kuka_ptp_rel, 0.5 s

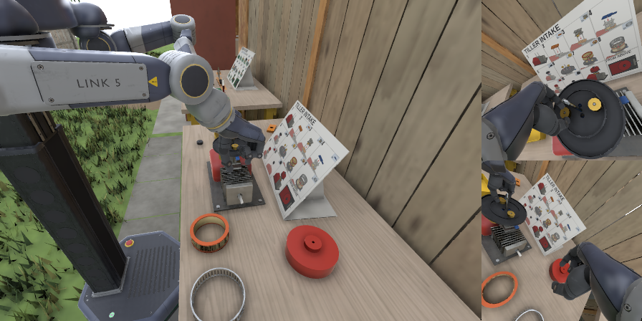R joints 81 101 -94 108 98 -46 2, 464 -291 324, 0 1 -100, 91 42 0, 22, tips 15 21 124, 15 72 126, 6 44 74, -10 40 66, -21 39 59. L joints 15 96 -114 98 54 -73 109, 505 46 221, 0 -1 -100, -97 -25 0, 8, tips 14 -30 124, 15 -63 125, 7 -44 66, -10 -41 58, -22 -40 53. Torso joints 633. Base. Camera 380 -688 606, 18 81 -56, 98 -21 1

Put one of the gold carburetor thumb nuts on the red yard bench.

R: PTP_REL {A1 -0.08, A2 0.13, A3 0.03, A4 0.11, A5 -0.07, A6 0.01, A7 0.25}
R: GRIP(21.6)
L: PTP_REL {A1 -11.33, A2 -4.77, A3 4.60, A4 -16.80, A5 12.18, A6 -21.65, A7 23.86}
L: GRIP(0.0)
L: SET_middle({middle_x 0.1, middle_y -1.1, middle_z -2.1})
L: SET_ring({ring_x 0.1, ring_y -1.6, ring_z -1.7})
L: SET_little({little_x -0.6, little_y -1.4, little_z -2.1})
